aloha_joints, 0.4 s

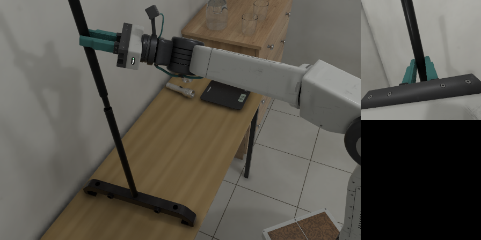R joints 59 5 93 122 49 61, 705 -530 725, 91 -27 30, -29 -96 0, 21. Camera 680 130 1079, -17 -68 -71, -95 31 -7
[1.026, 0.095, 1.630, 2.131, 0.857, 1.067, 0.19]

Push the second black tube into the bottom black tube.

[1.027, 0.096, 1.636, 2.135, 0.860, 1.061, 0.00]
